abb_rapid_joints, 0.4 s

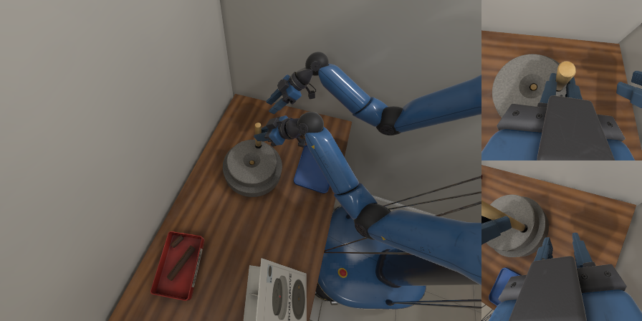R joints 5 27 90 29 -85 -38, 689 -161 174, 51 44 -74, 63 -77 -2, 42. L joints -29 23 93 -22 -74 27, 663 -14 174, 74 1 -67, 1 -100 0, 22. Torso joints 652. Base. Camera 428 429 861, 31 -39 -87, -86 -51 -8
T_ROB_R: MoveAbsJ [4.9,26.9,90.1,28.6,-85.2,-37.8], vmax, fine, tool0;
T_ROB_R: g_MoveTo 41.6;
T_ROB_L: MoveAbsJ [-28.9,23.1,93.2,-22.3,-73.7,27.5], vmax, fine, tool0;
T_ROB_L: g_MoveTo 22.5;
Set_torso [652.4];
Set_base [0.0,0.0,0.0];

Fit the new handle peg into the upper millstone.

T_ROB_L: MoveAbsJ [-29.0,22.4,92.5,-22.6,-72.5,28.1], vmax, fine, tool0;
T_ROB_L: g_MoveTo 0.0;
